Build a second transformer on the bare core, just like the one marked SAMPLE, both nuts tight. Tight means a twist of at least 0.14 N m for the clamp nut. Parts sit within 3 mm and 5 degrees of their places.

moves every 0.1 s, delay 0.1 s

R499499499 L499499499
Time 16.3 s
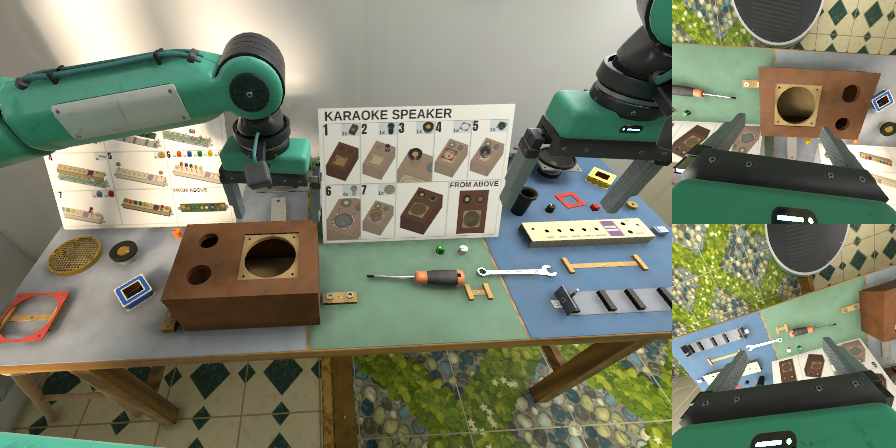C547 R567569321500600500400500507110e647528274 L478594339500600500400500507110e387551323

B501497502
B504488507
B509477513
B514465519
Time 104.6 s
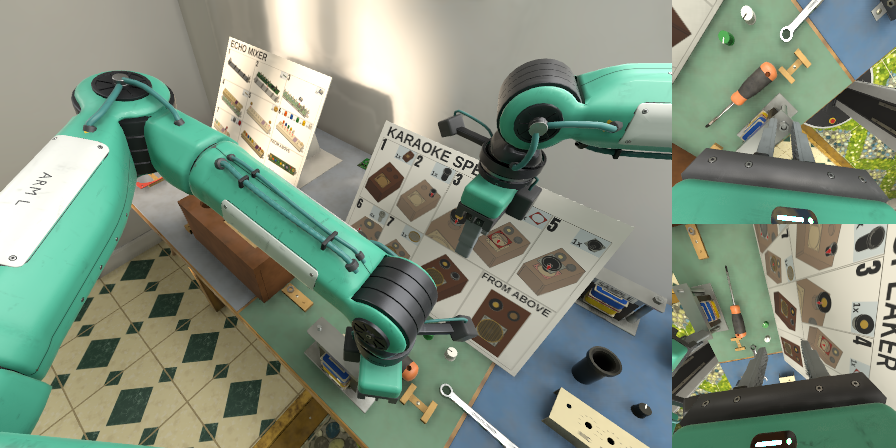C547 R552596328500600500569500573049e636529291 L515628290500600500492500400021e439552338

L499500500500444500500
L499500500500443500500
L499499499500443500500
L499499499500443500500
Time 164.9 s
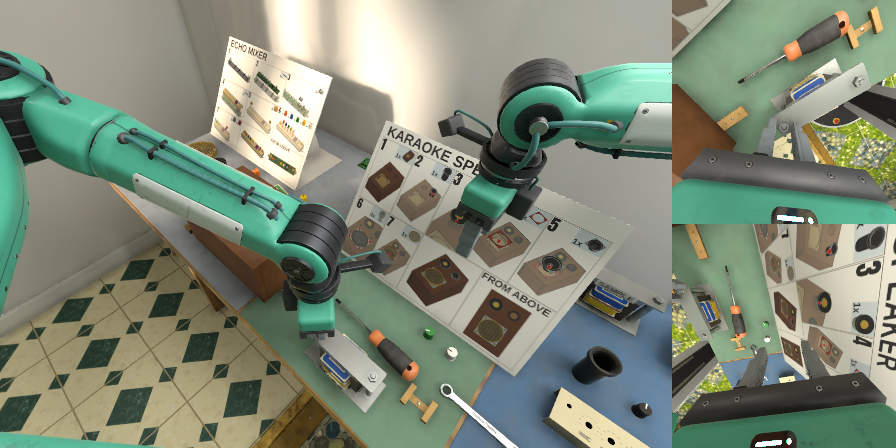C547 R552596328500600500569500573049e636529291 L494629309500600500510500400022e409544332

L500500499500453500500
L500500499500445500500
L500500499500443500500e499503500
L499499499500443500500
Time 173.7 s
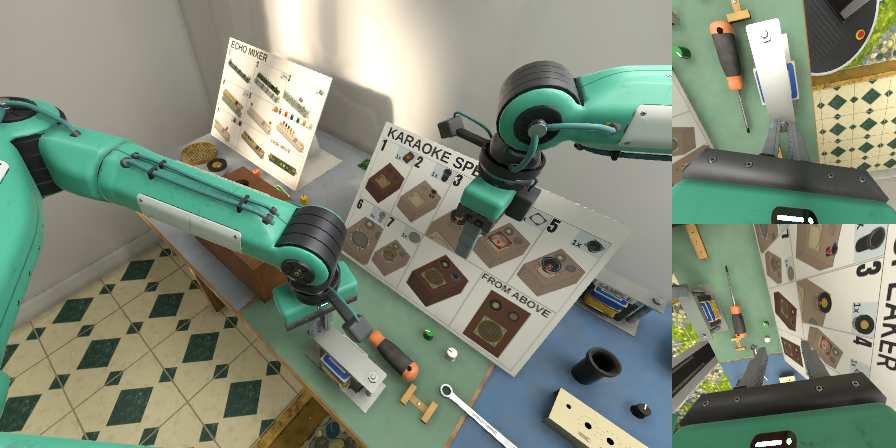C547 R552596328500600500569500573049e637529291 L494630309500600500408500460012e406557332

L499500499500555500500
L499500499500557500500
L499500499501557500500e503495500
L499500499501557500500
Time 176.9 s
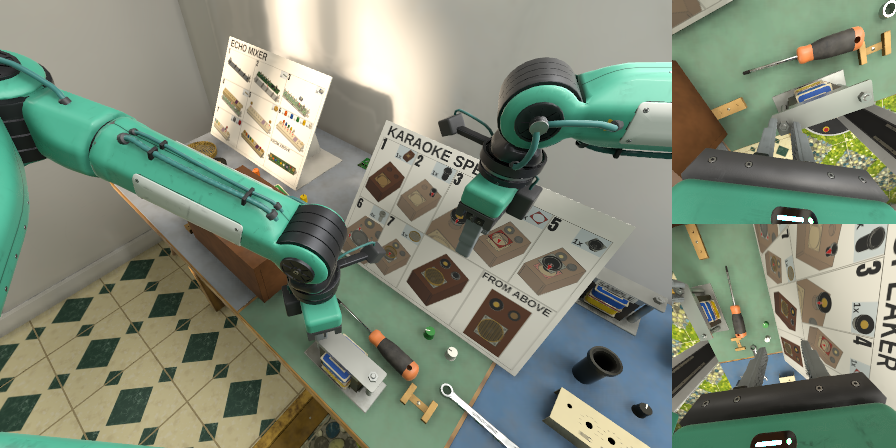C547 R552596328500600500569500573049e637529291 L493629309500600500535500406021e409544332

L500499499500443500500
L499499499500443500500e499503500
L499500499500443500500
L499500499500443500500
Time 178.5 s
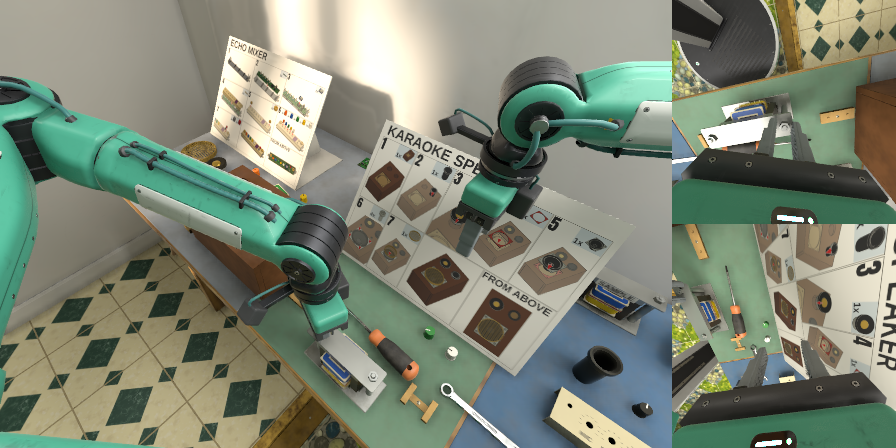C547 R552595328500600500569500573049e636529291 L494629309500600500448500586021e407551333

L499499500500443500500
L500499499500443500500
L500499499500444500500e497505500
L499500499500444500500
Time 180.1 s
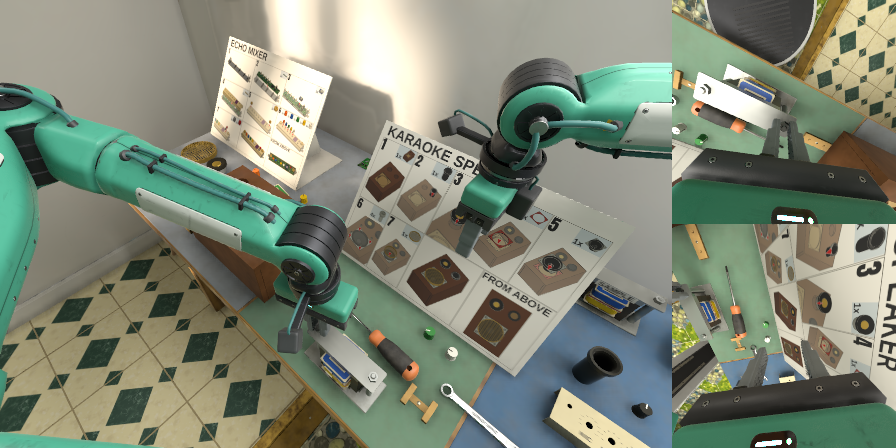C547 R552596328500600500569500573049e637529291 L494629309500600500414500552012e407553333

L499499499500554500500
L499499499500554500500e502494500
L499499499501554500500
L499499499501554500500
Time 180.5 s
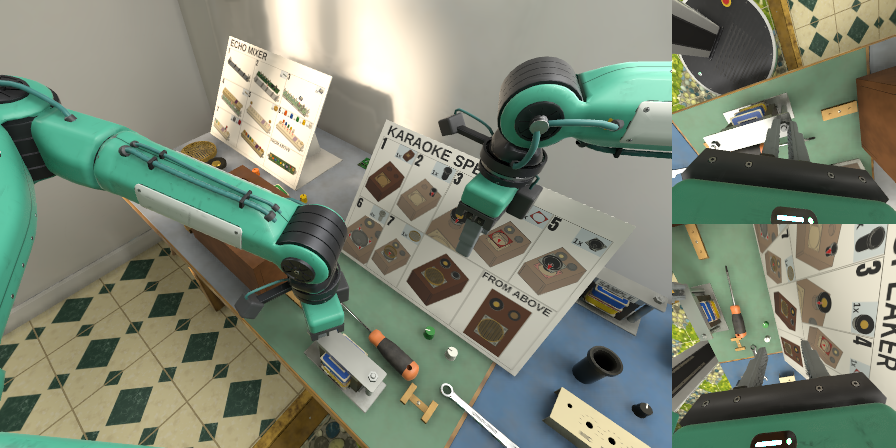C547 R552595328500600500569500573049e636529291 L494629309500600499467501594012e407551333

L499499499500554500500e501494500
L499499499500553500500
L499499499500553500500
L499499499500554500500e501495500
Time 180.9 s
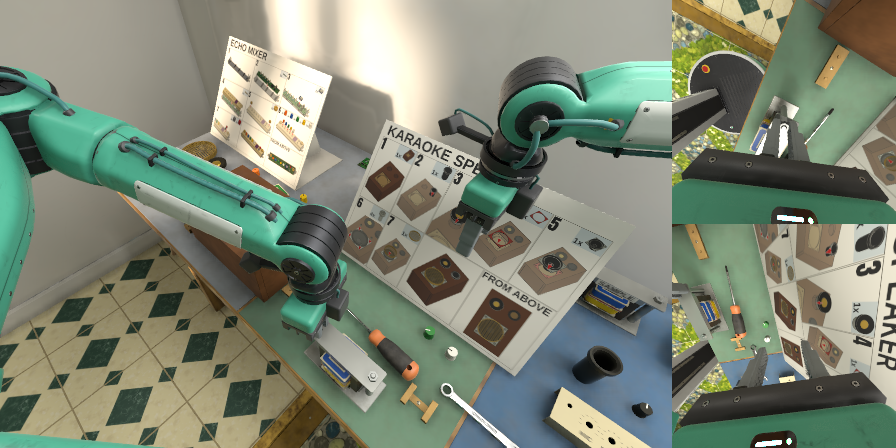C547 R552595328500600500569500573049e636529291 L494629309500600499552500585012e408549333

L499499499500554499500
L499499499500554499500
L499498499501554500500e501495500
L499498499501554500500
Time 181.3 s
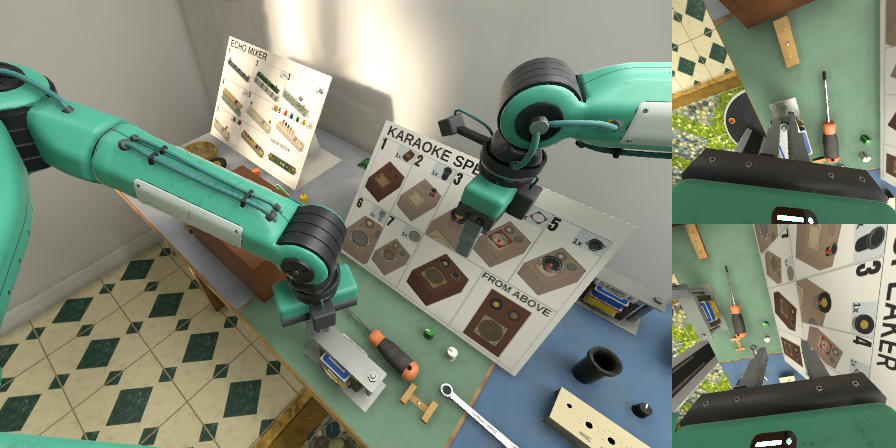C547 R552596328500600500569500573049e636529291 L493630309500600499595500532012e408547333

L500498499501553500500
L500498499500554500500e500495500
L500498499500554500500
L500498499500554500500
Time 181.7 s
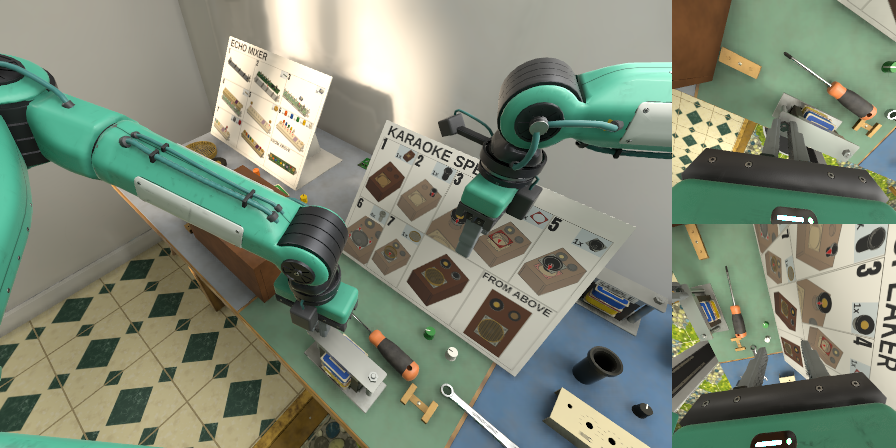C547 R552596328500600500569500573049e637529291 L494630309500600500585500447012e409545333

L500498499500552499500e500496499
L500498499500540499500
L500498499500524500510
L500498499500506500509
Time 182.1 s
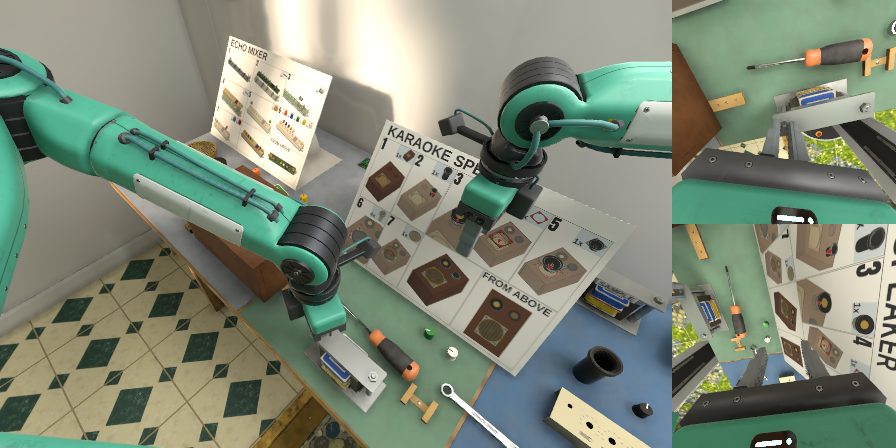C547 R552595328500600500569500573049e637529291 L494630309500600500539500408012e410544332

L500498499500491500500
L499500499500472500500
L499500499500457500500e498503500
L499500499500451500500
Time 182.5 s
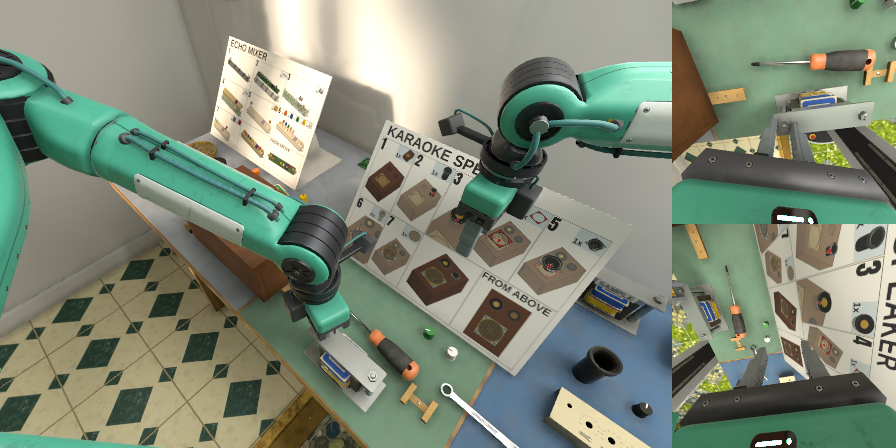C547 R552595328500600500569500573049e636529291 L494629309500600500556500417021e409544333

L499499499500450500500
L499499499500450500500
L500500499500450500500e500503500
L500500499500449500500
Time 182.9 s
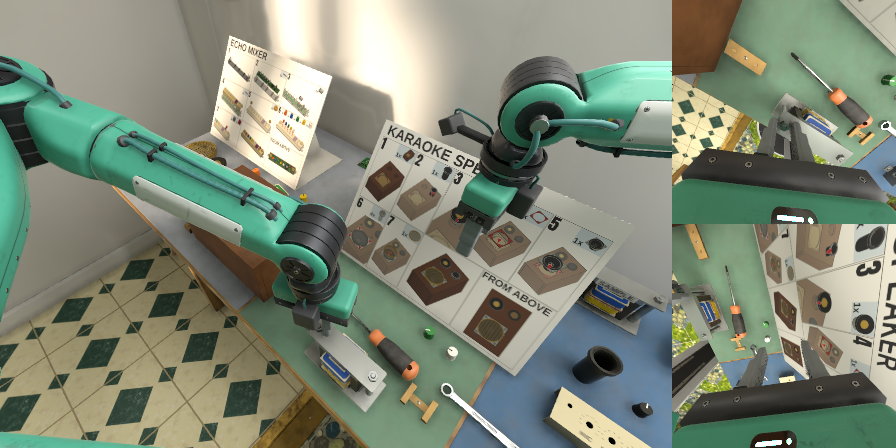C547 R552595328500600500569500573049e637529291 L493629309500600499597500476021e408546333

L500499500500449500500
L499499499500449500500
L499499499500452500500e499503500
L499500499500463500500
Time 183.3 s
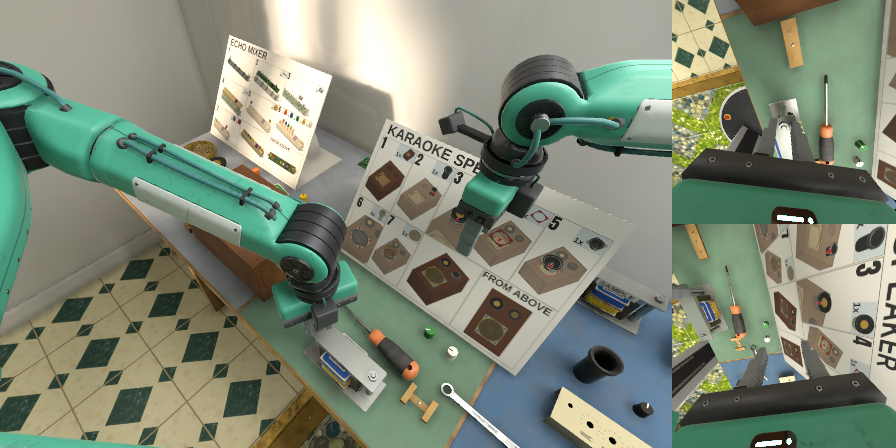C547 R552595328500600500569500573049e636529291 L494629309500600500588500548021e408547332

L500500499500476500479
L500500499500493500500
L500499499500506500500
L500499499500508500500
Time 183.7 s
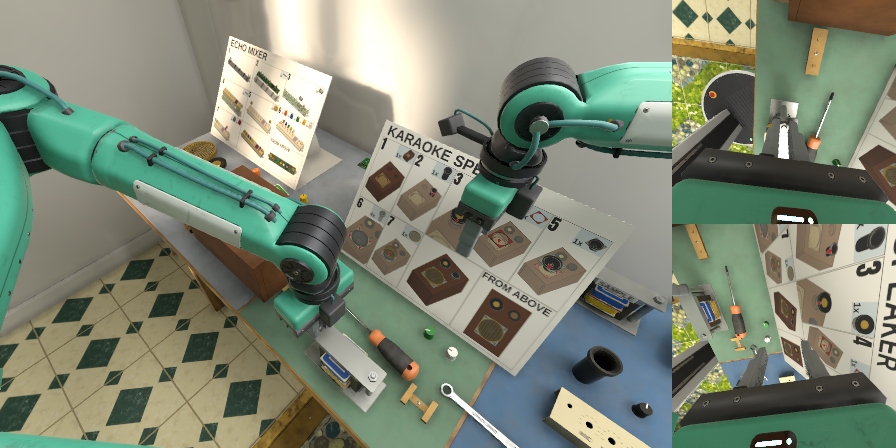C547 R552596328500600500569500573049e636529291 L494629309500600500572500569012e408548333

hold
hold
hold
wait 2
L499499499500515500500
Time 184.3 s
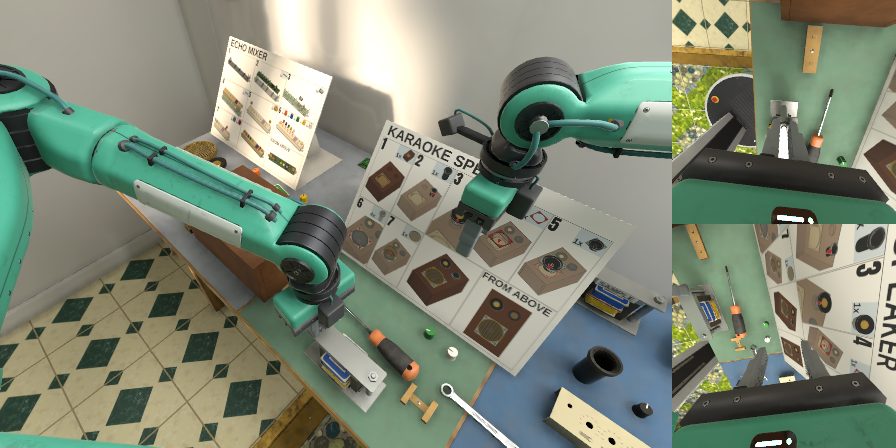C547 R552595328500600500569500573049e637529291 L494629309500600499576500565012e408548333

L499499499500529500500
L499499499501534500500e501495500
L500499499501535500500
L500499499500535500500
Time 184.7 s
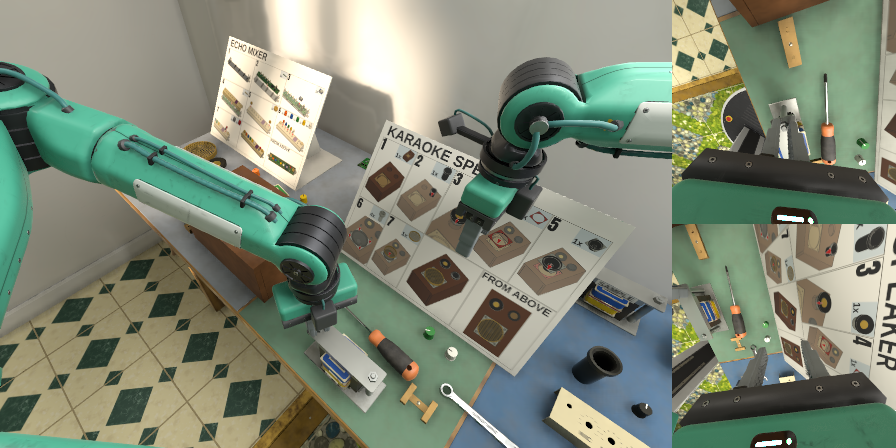C547 R552596328500600500569500573049e636529291 L494630309500600500595500531012e408548333

L500499499500535500500
L500499499500535500500
L499499499500534500500e501496499
L499499499500529499500
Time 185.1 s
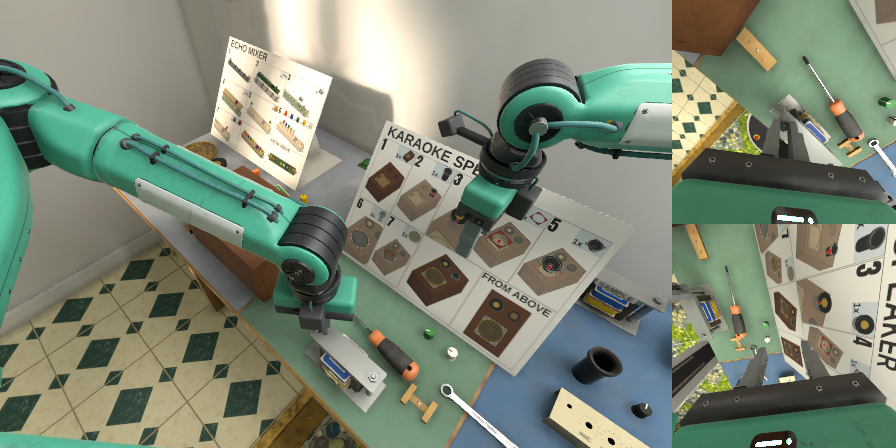C547 R552596328500600500569500573049e637529291 L494630309500600499598500481012e409547333

L500499499500523499500
L500499499500514500500
hold
hold
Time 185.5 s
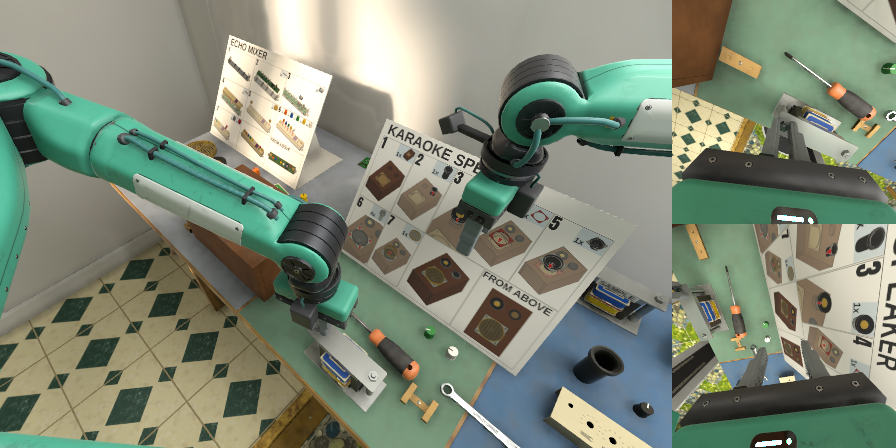C547 R552595328500600500569500573049e637529291 L494629309500600499590500457013e409545332

L499499499501501499511
hold
L499499499500501500500
hold
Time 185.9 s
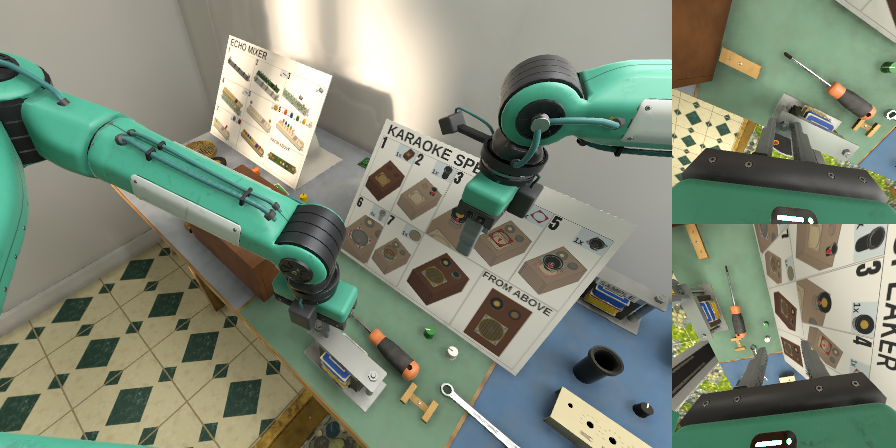C547 R552595328500600500569500573049e636529291 L493629309500600500590500456024e409545332

L500498499
L500491499
L500481499
L499467499
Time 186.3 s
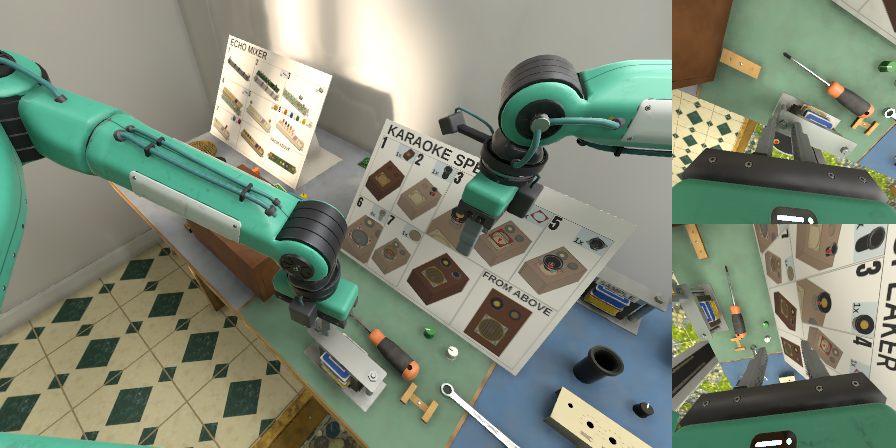C547 R552595328500600500569500573049e636529291 L494627309500600500590500455024e409544332

L499455499500500500518e492472492
L496449501e488469489
L490449503500500500514e482471485
L478456508e469482481
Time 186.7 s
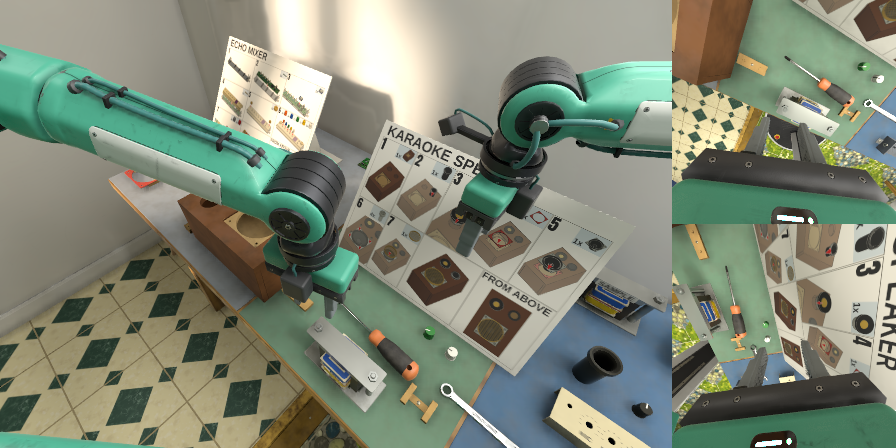C547 R552596328500600500569500573049e636529291 L492608310500600500590500455048e405534329

L467465513500500500506e458491477
L459479517e453501475
L458491518500500500506e456508475
L467498514e467509480
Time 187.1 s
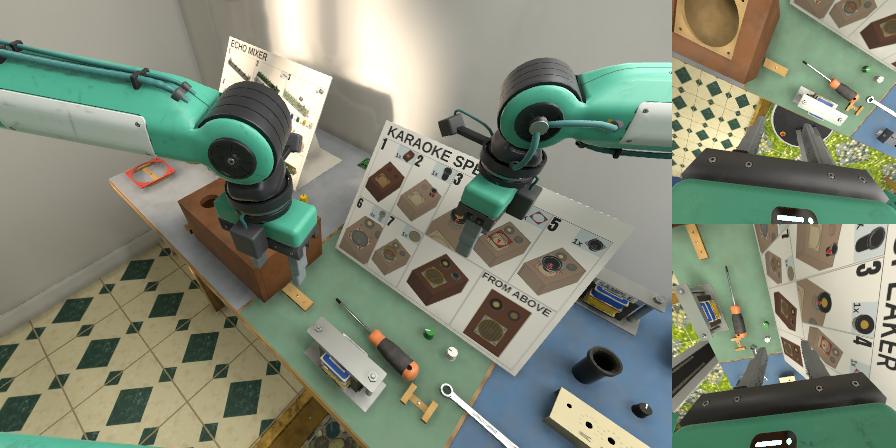C547 R552596328500600500569500573049e637529291 L479596316501600500590499455060e389529319

L478499509500500501500
L490499503
L497499500
hold
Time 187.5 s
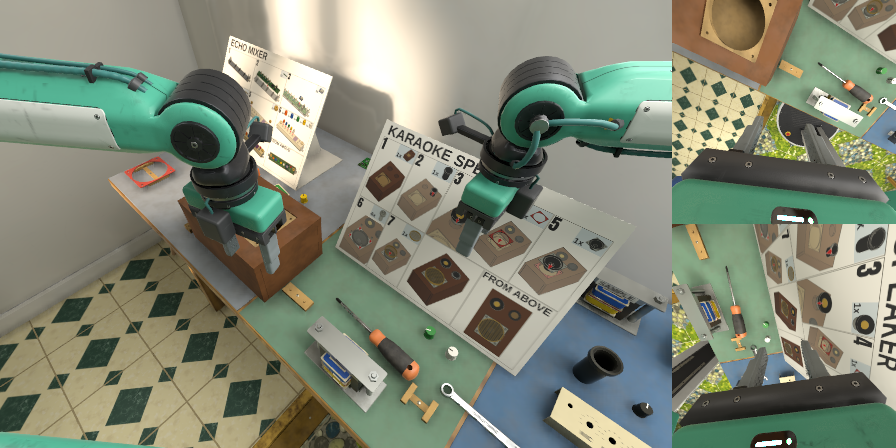C547 R552595328500600500569500573049e637529291 L471595319500600499589499455060e379531313

hold
hold
hold
hold
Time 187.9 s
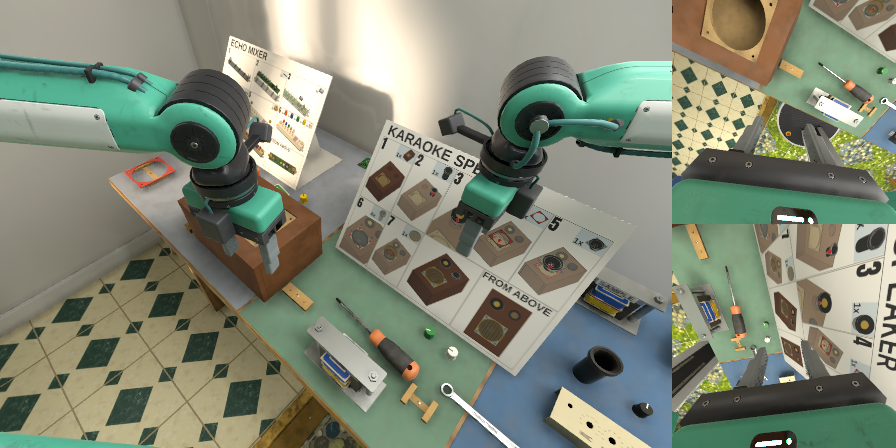C547 R552595328500600500569500573049e637529291 L471595319500600500590500455060e379531313

hold
hold
hold
hold
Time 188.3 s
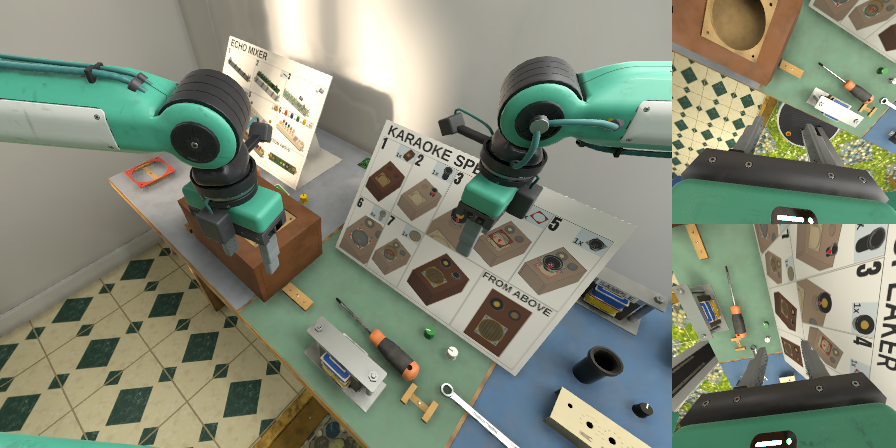C547 R552595328500600500569500573049e637529291 L471595319500600500590500455060e379531313

done
